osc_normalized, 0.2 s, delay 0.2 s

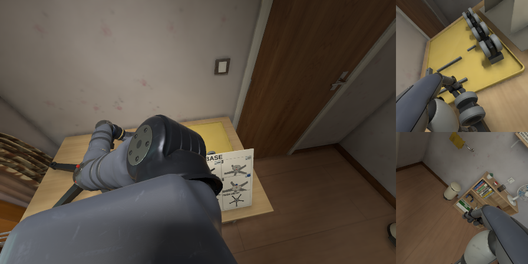R 462 -312 532, 0 0 -100, 100 0 0, 96, tips 15 -12 123, 21 106 124, 4 106 125, -13 107 122, -28 104 102. L -87 639 78, -2 -4 -100, -100 -3 2, 62, tips 15 -7 124, 23 -85 125, 6 -84 125, -10 -41 59, -22 -41 53. Base. Head 72 48. Camera 75 75 770, 21 63 -74, 95 -32 0

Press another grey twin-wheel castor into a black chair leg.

[0.000, 0.000, 0.000, 0.000, 0.000, 0.000, -1.00, 0.000, 0.000, 0.000, 0.000, 0.000, 0.000, 0.000, 0.000, 0.000, 0.000, 0.000, 0.000, 0.000, 0.000, 0.000, 0.018, -0.005, 0.143, 0.000, 0.000, -0.007, -0.31, 0.000, 0.000, 0.000, 0.000, 0.000, 0.000, 0.000, 0.000, 0.000, 0.000, -0.001, 0.009, -0.001, -0.001, 0.007, 0.000, 0.000, 0.000, 0.000, 0.000]
